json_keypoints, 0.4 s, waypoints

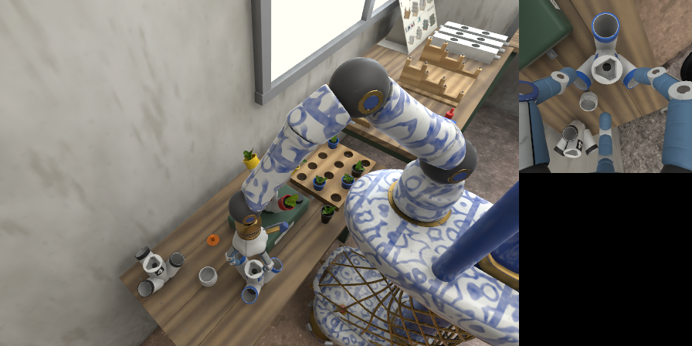R 334 376 194, -2 -1 -100, -47 88 0, 77, tips 0 -47 146, 40 23 147, -40 23 146. Base. Camera 72 613 980, 44 -47 -77, -75 -66 -3
{"arm": {"points": [336.7, 376.7, 313.5, 356.9, 333.1, 193.3, 311.1, 418.8, 193.7], "thumb": [0.0, -46.9, 146.4], "index": [40.2, 23.3, 146.7], "middle": [-40.2, 23.1, 146.3]}, "base": [0.0, 0.0, 0.000]}

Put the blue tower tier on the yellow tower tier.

{"arm": {"points": [332.5, 378.7, 276.1, 357.3, 336.7, 156.2, 307.6, 420.4, 156.1], "thumb": [0.0, -45.5, 146.4], "index": [39.3, 22.8, 146.7], "middle": [-39.4, 22.6, 146.3]}, "base": [0.0, 0.1, 0.000]}
